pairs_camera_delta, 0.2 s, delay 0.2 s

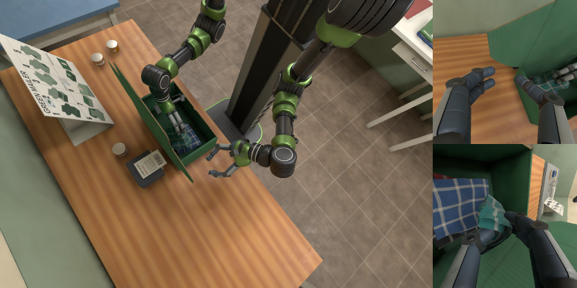R -156 -58 848, 38 83 42, 48 21 -85, 0, tips 0 -7 147, 12 7 148, -12 8 148. L -13 72 699, -85 38 38, -29 -92 27, 33, tips 0 26 146, 12 -25 147, -12 -24 147. Base. Camera 934, 12 -32 -94

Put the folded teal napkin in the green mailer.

R: position x=-12 y=+4 z=+35 rotation rx=-1.0 ry=+2.8 rz=-1.5 thumb thumb_x=+0 thumb_y=+8 thumb_z=-3 index index_x=+0 index_y=-6 index_z=-2 middle middle_x=+0 middle_y=-6 middle_z=-2 | L: position x=+0 y=+0 z=+0 grip=+1 thumb thumb_x=+0 thumb_y=+0 thumb_z=+0 index index_x=+0 index_y=+1 index_z=+0 middle middle_x=+0 middle_y=+0 middle_z=+0 | base forward=+0 left=+0 turn_left=+0.0
